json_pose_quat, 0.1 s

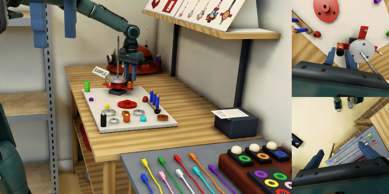R 381 -169 1176, 0 0 -100, 0 100 0, 110. L 312 696 864, 0 0 -100, -91 41 0, 31. Base. Camera 659 -739 1273, -18 93 -32, 98 20 4
{"right": {"position": [0.381, -0.169, 1.176], "rotation": [0.000, 0.000, -1.000, 0.000], "gripper": 0.110}, "left": {"position": [0.312, 0.696, 0.864], "rotation": [0.001, -0.544, 0.839, -0.002], "gripper": 0.031}, "base": [0.000, 0.000, 0.000]}

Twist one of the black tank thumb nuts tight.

{"left": {"position": [0.312, 0.696, 0.865], "rotation": [0.001, -0.725, 0.689, -0.001]}}
